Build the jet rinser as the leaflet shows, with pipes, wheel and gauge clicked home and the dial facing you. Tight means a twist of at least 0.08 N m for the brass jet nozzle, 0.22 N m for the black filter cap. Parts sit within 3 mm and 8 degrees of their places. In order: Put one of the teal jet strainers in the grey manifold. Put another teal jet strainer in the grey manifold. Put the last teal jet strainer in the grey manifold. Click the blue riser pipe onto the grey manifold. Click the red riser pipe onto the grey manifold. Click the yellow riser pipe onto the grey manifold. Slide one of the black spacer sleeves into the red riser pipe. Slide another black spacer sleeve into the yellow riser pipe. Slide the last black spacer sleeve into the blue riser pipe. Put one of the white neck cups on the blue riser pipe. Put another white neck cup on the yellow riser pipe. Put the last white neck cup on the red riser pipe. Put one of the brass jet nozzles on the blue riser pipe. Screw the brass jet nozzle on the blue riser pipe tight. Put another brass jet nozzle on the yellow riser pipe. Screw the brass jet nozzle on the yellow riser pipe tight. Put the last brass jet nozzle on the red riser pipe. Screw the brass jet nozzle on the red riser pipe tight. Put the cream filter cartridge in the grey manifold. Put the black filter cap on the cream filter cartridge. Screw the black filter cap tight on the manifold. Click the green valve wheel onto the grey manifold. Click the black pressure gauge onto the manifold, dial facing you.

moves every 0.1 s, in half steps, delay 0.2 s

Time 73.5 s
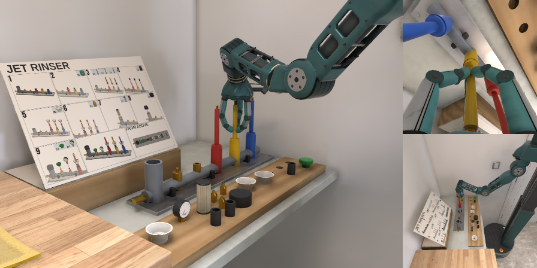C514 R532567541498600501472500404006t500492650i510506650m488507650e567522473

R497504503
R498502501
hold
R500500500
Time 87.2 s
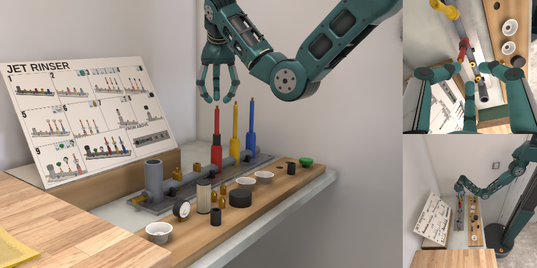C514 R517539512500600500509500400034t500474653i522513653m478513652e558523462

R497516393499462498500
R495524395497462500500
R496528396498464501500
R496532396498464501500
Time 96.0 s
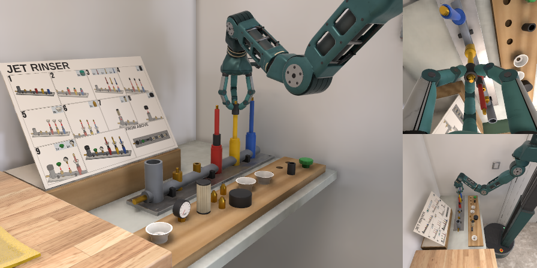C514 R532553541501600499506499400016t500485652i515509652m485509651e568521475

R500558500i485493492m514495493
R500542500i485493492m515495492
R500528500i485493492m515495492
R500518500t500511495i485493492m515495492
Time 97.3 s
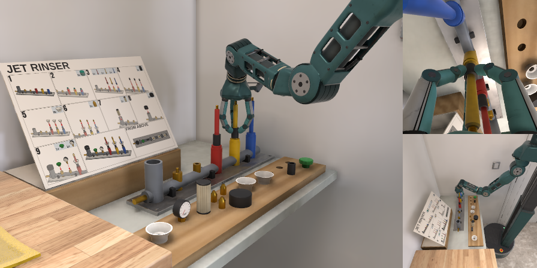C514 R532567541501600500506500400018t500484652i516509652m485509652e570524471

R500476500t500498499i502501499m498501499
R500450500500502500500t500493500i505503500m495503500
R500422500t500493501i505503501m494504501
R500408500t500494501m496502501
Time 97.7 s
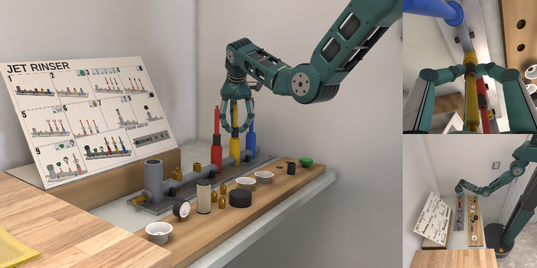C514 R532564541500600500507500400022t500482652i518510652m483510651e569523472

R500404500
R503414497500502500500
R515442487500508500500
R532476476500514500500
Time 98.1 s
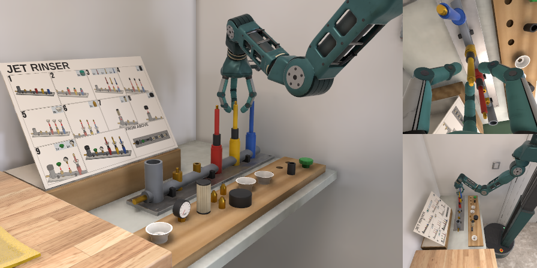C514 R532546541500600500506500400034t500475653i522513653m478513652e566519476

R552512462499524498500
R565536453499530498500
R571554448499532498500
R571562448500532500500
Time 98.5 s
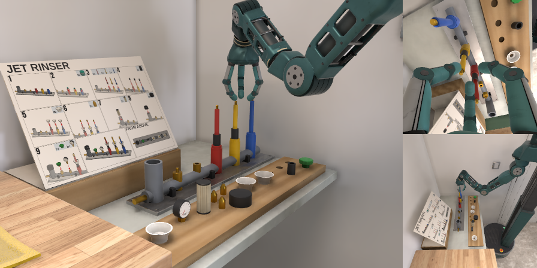C514 R539543535500600500494500400034t500474653i522513653m478513652e570524472

R568566451500532500500
R564568452499530498500
R562572453499530498500
R561572454500528500500
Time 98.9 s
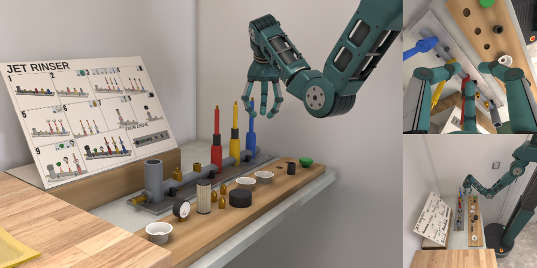C514 R553555525500600500472500404034t500474653i522513653m478513652e580534460

R559576455500528500500
R555574459500524500500
R541564471499518498500
R526550481499512498500
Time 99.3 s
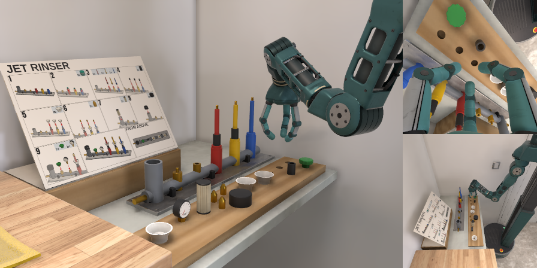C514 R566571516500600500453500412034t500474653i522513653m478513652e590539447

R511530491
hold
hold
hold
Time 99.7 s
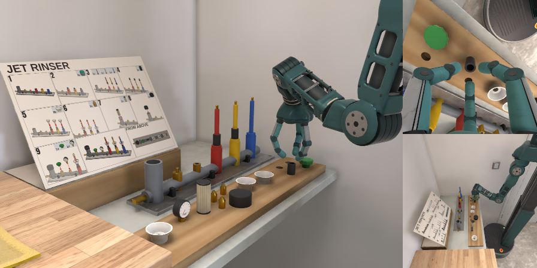C514 R570579512500600500447500415034t500474653i522513653m478513652e592540443

R498518501
R498534501
R500538500
R500528500
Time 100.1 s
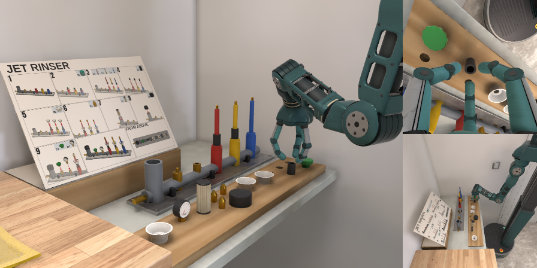C514 R570583512501600499447500415034t500474653i522513653m478513652e593540442

R500516500
hold
hold
hold
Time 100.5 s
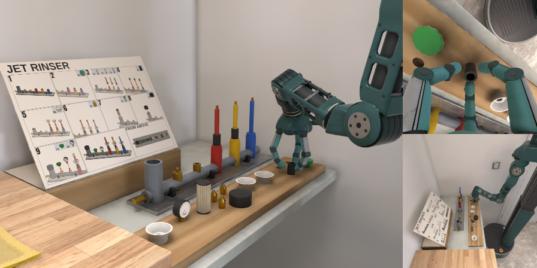C514 R570586513501600499447500415034t500474653i522513653m478513652e593541442

Rt500505500i495497500m503498501
hold
Rt500505500i495497500m504498500
Rt500505500i496498500m505497500
Rt500503499i496498498m504498498
Rt500507497i491495496m509495496
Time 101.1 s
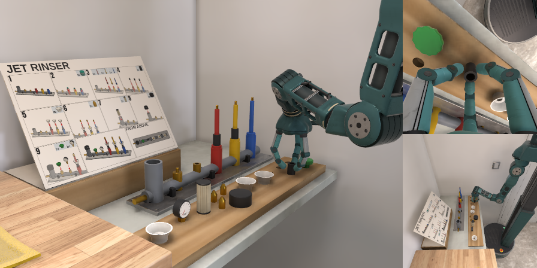C514 R570586513500600500447500415024t500480653i517510653m481511653e593541442

Rt500502499i498499499m502499499
Rt500506498i493496497m507496497
Rt500510496i487493494m513492494
Rt500512494i484491491m516490491
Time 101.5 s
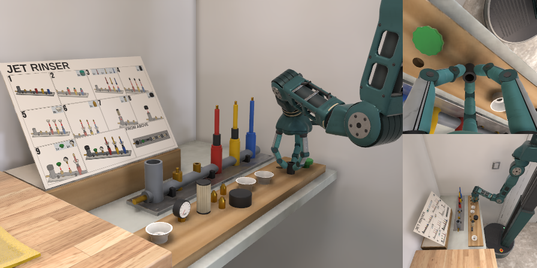C514 R570586513500600499447500415019t500483652i515509652m484509652e593541442

R500496500
R500488500
R500474500t500511495
R500462500
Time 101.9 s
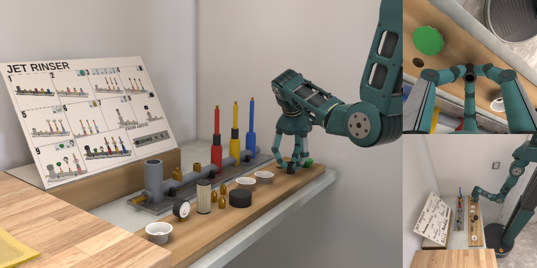C514 R570586512500600499447500415016t500484651i514508652m485509652e593541442

R500464500
hold
hold
R500500500
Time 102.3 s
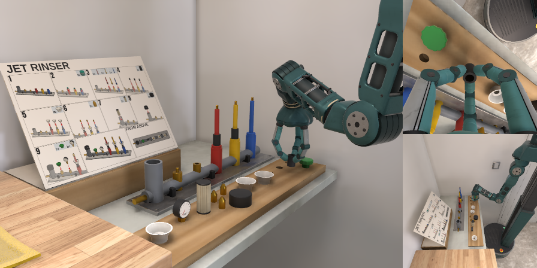C514 R570579512500600500447500415016t500484651i514508652m485509652e592540443

hold
R497488505
R493470514
R485448528
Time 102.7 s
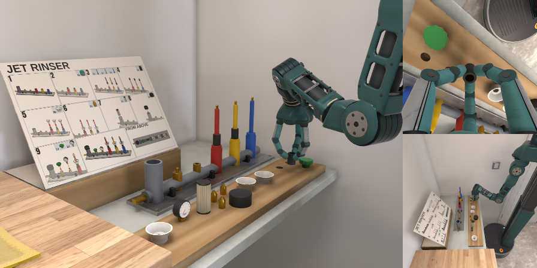C514 R570579513500600499447500415016t500484651i514508652m485509652e592540443

R478432545500502500500
R472424557
R469424563
R469426565
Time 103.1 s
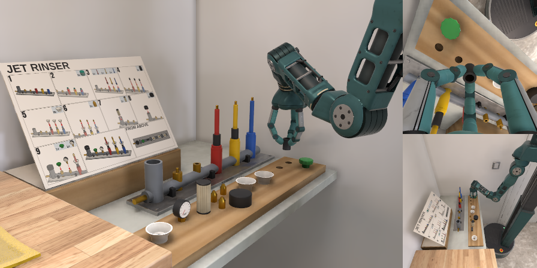C514 R566566521500600500446500416016t500484651i514508652m485509652e586537454

R467426567
R467428567
R466430568500502500500
R465432571
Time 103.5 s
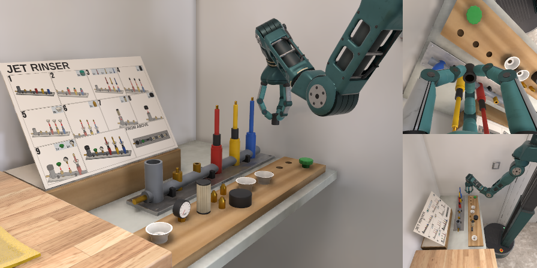C514 R559551534500600499446500416016t500484651i514508652m485509652e577527470

R464434572
R462440573i485493492m516490491
R462450573501502502500
R469470563i485493492
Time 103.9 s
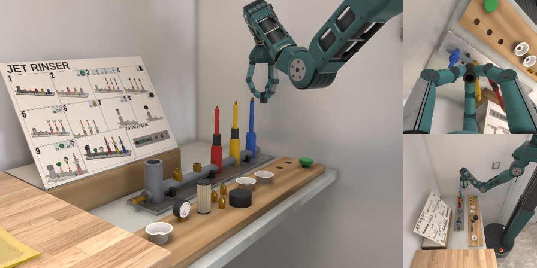C514 R552538549501600499445499416016t500484651i514508652m485509652e569513485

R478496545i485493492
R488514523i485493492
R495518509i485493492
R498514501i485493492
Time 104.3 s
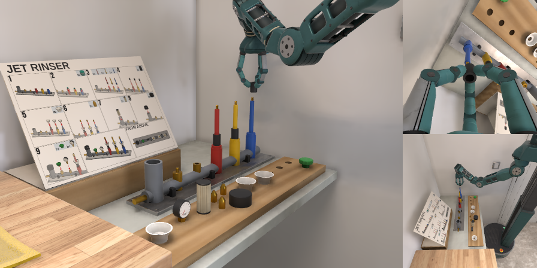C514 R547535559500600499445499417016t500484651i514508652m485509652e566504491

Ri485493492
Ri485493492
R500502500i485493492m516490491
Ri485493492
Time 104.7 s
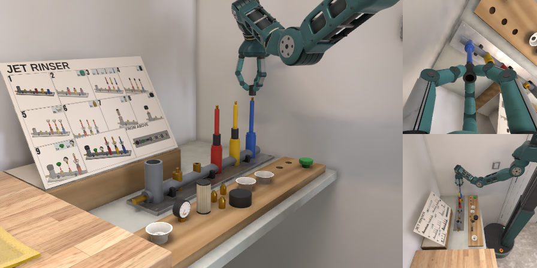C514 R547537559500600499445500417016t500484651i514508652m485509652e566504491

R500502500i485493492
R502506499i485493492
R502510499i485493492
R500514500i485493492
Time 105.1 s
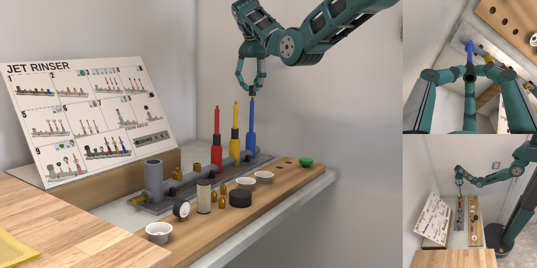C514 R547538559500600499445500417016t500484651i514508652m485509652e566505491

R500516500i485493492
R500518500i485494492
R500526500i485494492
R500538500i485494492
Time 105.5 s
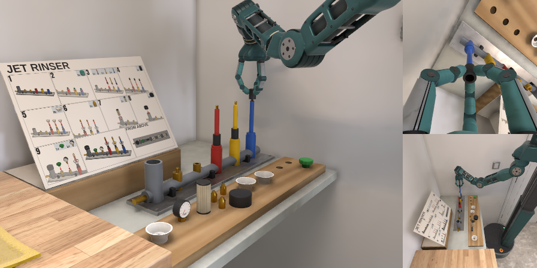C514 R547541559500600499445500417016t500484651i514508652m485509652e567506490

R502554499i485494492
R500566500i485494492
R500574500i485494492
R500574500i485494492
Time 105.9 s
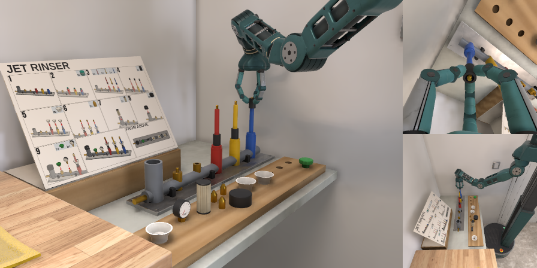C514 R547549559500600499445500417016t500484651i514508652m485509652e568508489

R500564500i485494492
R500550500i484494492
R500536500t499510495i484494492
R500522500i484494492m516490490
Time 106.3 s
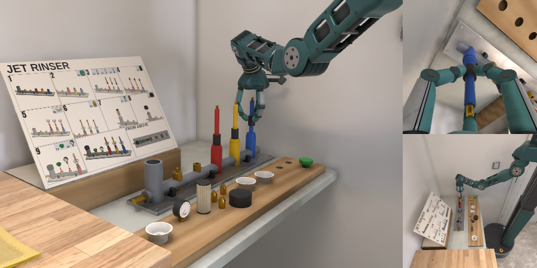C514 R547563559500600499445499417016t500484651i514508652m485509652e569511487

R500512500i484494492m516490490
Ri484494492
Ri484494492m516490491
R500498500i484494492m516490491
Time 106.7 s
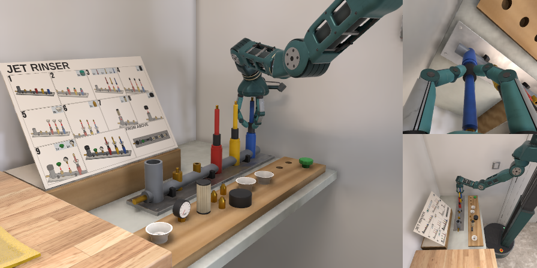C514 R547568559500600499445499417016t500484651i514508652m485509651e569511487

Ri484494492m516490491
Rt500505498i492497496m508495496
R500500500500498500500t500499500i499500500m501500500
Ri501500500m499500500
R500500500500498500500t500499500i501501500m499501500
R500486500t500498500i502501500m499501500
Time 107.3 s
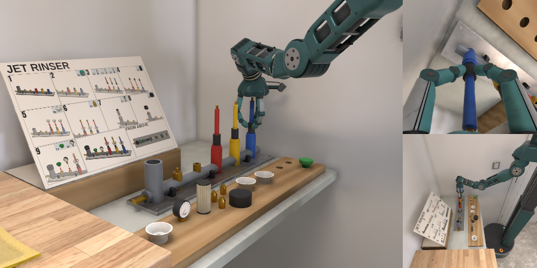C514 R547568559500600499445500416019t500482652i515508652m483510652e569511487

R500462500500502500500t500497500i502501500m498501500
R500432500t500491500i508505500m493504500
R500408500t500486500i513507500m488507500
R500402500t500482500i516509500m484509500
